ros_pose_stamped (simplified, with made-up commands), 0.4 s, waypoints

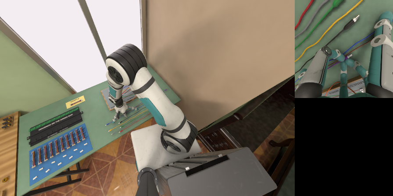R 407 253 2, -5 -4 -100, 97 23 -6, 6, tips 0 -10 133, 110 -36 132, 7 9 134, -7 9 134, -112 -36 130. Base. Camera 7 168 832, 50 -16 -85, -29 -96 0
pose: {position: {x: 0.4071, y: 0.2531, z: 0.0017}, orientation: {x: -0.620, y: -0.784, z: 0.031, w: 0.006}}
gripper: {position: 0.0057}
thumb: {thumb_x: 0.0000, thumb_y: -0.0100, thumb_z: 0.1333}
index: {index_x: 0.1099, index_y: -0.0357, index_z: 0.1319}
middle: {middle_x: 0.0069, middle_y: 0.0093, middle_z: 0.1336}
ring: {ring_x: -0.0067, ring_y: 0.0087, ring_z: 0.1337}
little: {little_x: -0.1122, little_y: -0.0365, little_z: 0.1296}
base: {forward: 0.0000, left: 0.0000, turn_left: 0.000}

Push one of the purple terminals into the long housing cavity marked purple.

pose: {position: {x: 0.4197, y: 0.2561, z: 0.0030}, orientation: {x: -0.620, y: -0.784, z: 0.031, w: 0.006}}
gripper: {position: 0.0000}
thumb: {thumb_x: 0.0000, thumb_y: -0.0035, thumb_z: 0.1288}
index: {index_x: 0.1046, index_y: -0.0339, index_z: 0.1362}
middle: {middle_x: 0.0034, middle_y: 0.0044, middle_z: 0.1296}
ring: {ring_x: -0.0027, ring_y: 0.0038, ring_z: 0.1297}
little: {little_x: -0.1023, little_y: -0.0332, little_z: 0.1381}
base: {forward: -0.0001, left: 0.0002, turn_left: 0.000}
